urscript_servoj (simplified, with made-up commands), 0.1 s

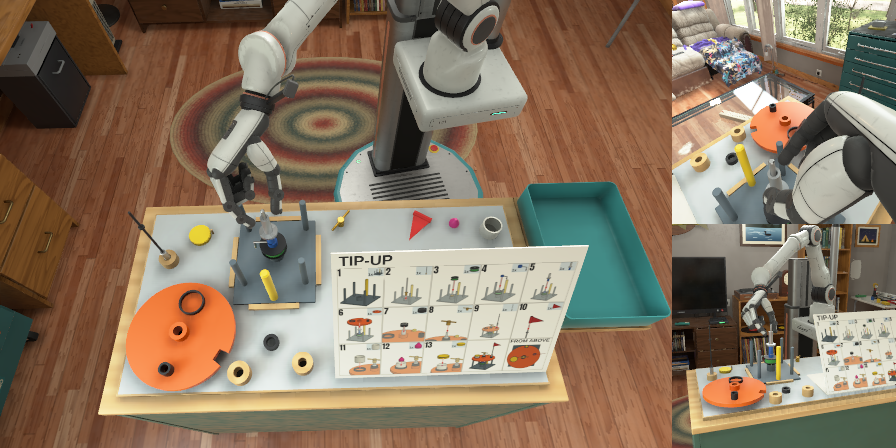R joints 68 20 104 61 35 -49, 476 -552 193, 57 21 -79, 34 -94 0, 19, tips 21 38 176, 21 95 178, 9 62 105, -14 58 93, -30 56 84. Torso joints 526. Camera 920 -484 892, -48 9 -87, 20 98 -1
servoj([1.1915, 0.3484, 1.8106, 1.0625, 0.6142, -0.8603])
rq_move(219)
set_thumb([0.021, 0.038, 0.176])
set_index([0.021, 0.095, 0.178])
set_middle([0.009, 0.062, 0.105])
set_ring([-0.014, 0.058, 0.093])
set_little([-0.030, 0.056, 0.084])
set_torso([0.526])

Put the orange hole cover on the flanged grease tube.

servoj([1.2069, 0.3100, 1.7747, 0.9216, 0.6544, -0.7303])
rq_move(196)
set_thumb([0.021, 0.029, 0.176])
set_index([0.022, 0.103, 0.178])
